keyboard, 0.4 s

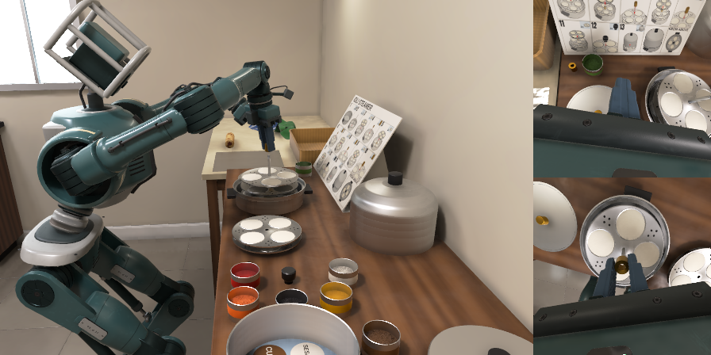R -1 318 1162, 14 99 9, 55 0 -83, 19. L 2 317 1351, 76 64 -14, -18 0 -98, 0. Base. Camera 1315, -1 34 94, 100 2 0

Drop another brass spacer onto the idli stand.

R> d2 f21 s1 x8
